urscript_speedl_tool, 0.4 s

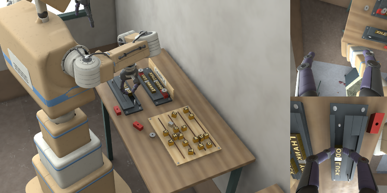R -78 1205 1341, 0 100 0, -91 0 -40, 17, tips 0 -17 146, 0 16 146. L -313 963 1632, 0 100 0, 63 0 -78, 126, tips 0 75 146, 0 -74 147. Base. Camera 1239, 0 68 73, 100 0 0

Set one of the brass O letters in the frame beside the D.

speedl(in_tool([-0.003, 0.000, 0.012, 0.00, 0.00, 0.00]), a=5) # right
rq_move(252) # right
set_thumb([0.000, -0.011, 0.006]) # right
set_index([0.000, 0.018, 0.009]) # right
speedl(in_tool([0.000, 0.000, 0.000, 0.00, 0.00, 0.00]), a=5) # left
rq_move(0) # left
set_thumb([0.000, 0.000, 0.000]) # left
set_index([0.000, 0.000, 0.000]) # left
set_base([0.000, 0.000, 0.000])
